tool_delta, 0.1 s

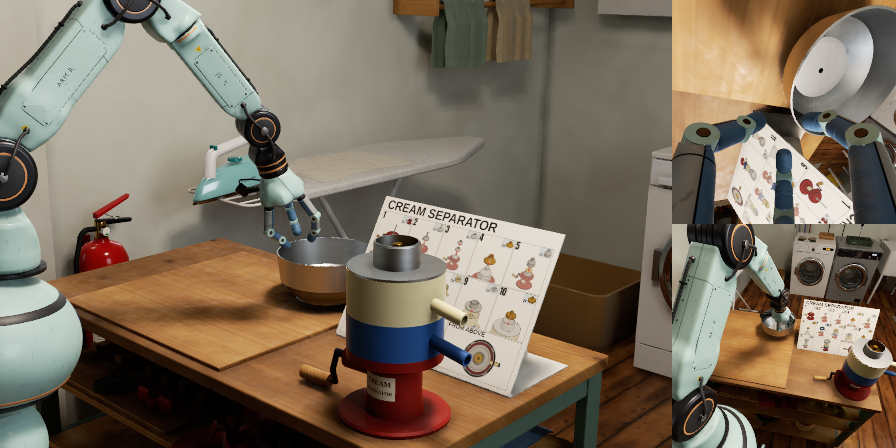R -78 527 1862, 29 93 21, 76 -35 54, 42, tips 0 -29 147, 25 15 147, -25 14 147. Base. Camera 721, 0 26 97, 100 0 0

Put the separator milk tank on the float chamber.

R545502520496501497499t500500500i500500500m500500500
